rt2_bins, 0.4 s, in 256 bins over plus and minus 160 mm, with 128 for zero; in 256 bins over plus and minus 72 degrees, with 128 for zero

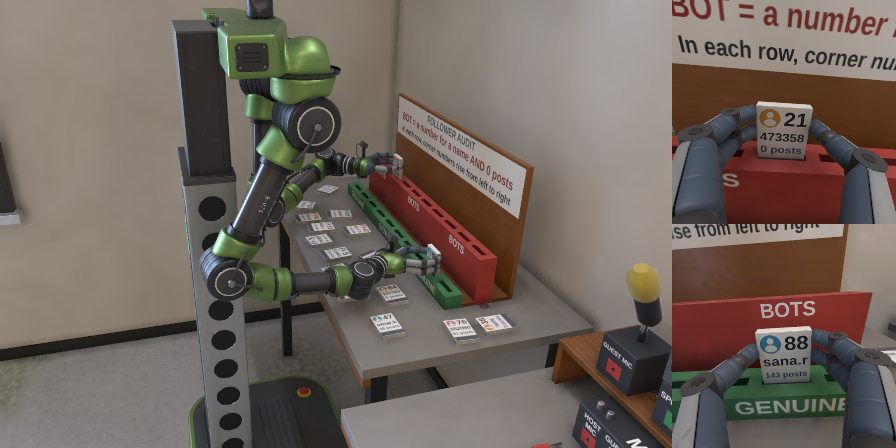R 441 -135 87, 100 0 1, 0 -100 3, 53, tips 0 -35 145, 12 36 146, -12 35 146. L 528 345 182, 100 -1 0, -1 -100 -2, 54, tips 0 35 145, 12 -36 147, -12 -36 146. Base. Camera -199 -1367 824, 26 87 -43, 96 -29 1

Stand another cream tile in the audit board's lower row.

0 128 128 128 128 128 128 136 128 117 129 128 138 129 128 137 129 128 128 127 128 128 128 137 128 138 129 128 119 129 128 120 129 128 128 128
